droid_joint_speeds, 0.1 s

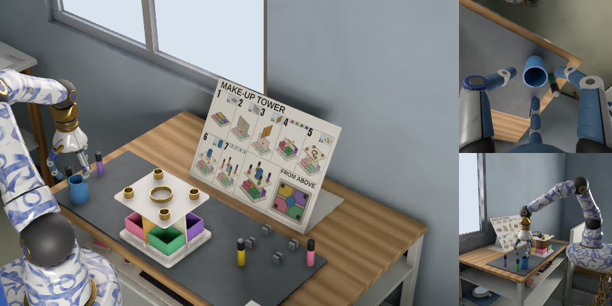R joints -66 45 -48 97 39 57 -66, 471 265 904, 0 0 -100, 34 94 0, 71, tips 0 -44 146, 38 22 147, -38 22 147. Torso joints 530. Base. Camera -797 -888 2119, 72 38 -58, 45 -89 -3

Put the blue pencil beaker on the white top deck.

[0.04, 0.05, 0.05, 0.01, 0.04, -0.07, -0.03, 0.54, 0.000, 0.021, 0.005, -0.025, -0.014, 0.000, 0.025, -0.014, 0.000, 0.000, 0.000, 0.000, 0.00]
